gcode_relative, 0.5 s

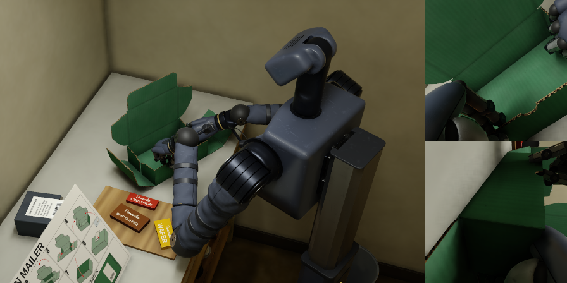R 553 -127 26, 77 -5 -64, 10 99 5, 0, tips 14 41 123, 25 53 126, 6 52 125, -10 43 56, -22 42 51. L 483 47 64, 0 0 -100, -99 14 0, 0, tips 15 -40 124, 25 -52 126, 4 -52 124, -10 -43 56, -22 -42 51. Base. Camera -499 1075 1486, 45 -58 -68, -76 -64 4

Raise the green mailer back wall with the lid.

T1 G91 G1 X0.0 Y0.1 Z-0.1 A0.1 B-0.3 C-0.1 S0.0
T1 M100 (thumb) -1.4 -0.4 0.2
T2 G91 G1 X-1.4 Y0.1 Z4.5 A0.0 B0.0 C0.0 S4.4
T2 M100 (thumb) -2.3 25.4 8.5
T2 M100 (index) 2.4 -16.3 4.3
T2 M100 (middle) 2.6 -12.8 4.2
